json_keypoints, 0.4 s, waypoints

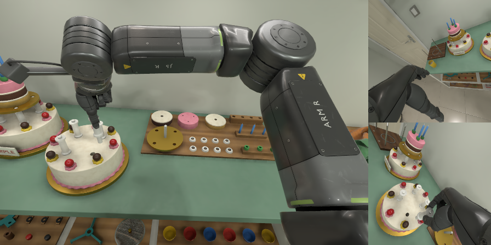R 558 -91 193, -1 -1 -100, 100 -6 -1, 5, tips 15 32 124, 16 59 126, 7 45 65, -10 41 58, -22 41 52. L 462 373 355, 0 0 -100, -100 0 0, 96, tips 15 12 123, 21 -106 124, 4 -106 125, -13 -107 122, -28 -104 102. Base. Head -35 30. Camera 141 -50 475, 63 -50 -59, -57 -82 8
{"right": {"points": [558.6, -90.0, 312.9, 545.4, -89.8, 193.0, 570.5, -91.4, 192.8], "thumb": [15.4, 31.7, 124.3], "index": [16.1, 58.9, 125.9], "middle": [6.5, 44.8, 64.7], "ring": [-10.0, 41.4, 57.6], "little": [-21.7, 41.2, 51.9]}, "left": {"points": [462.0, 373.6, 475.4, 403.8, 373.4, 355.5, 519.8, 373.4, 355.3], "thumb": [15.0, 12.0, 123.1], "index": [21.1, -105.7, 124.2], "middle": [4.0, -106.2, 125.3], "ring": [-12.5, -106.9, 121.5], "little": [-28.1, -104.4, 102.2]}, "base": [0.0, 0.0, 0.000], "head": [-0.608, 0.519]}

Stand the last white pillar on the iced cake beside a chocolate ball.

{"right": {"points": [563.2, -62.0, 284.9, 552.8, -61.9, 164.9, 572.8, -62.9, 164.9], "thumb": [16.3, 38.1, 122.8], "index": [17.0, 51.9, 123.4], "ring": [-10.4, 40.9, 58.2], "little": [-21.0, 40.4, 52.4]}, "left": {"points": [462.4, 372.5, 475.7, 404.3, 372.4, 355.7, 520.3, 372.4, 355.6]}, "base": [0.4, 0.3, 0.001]}
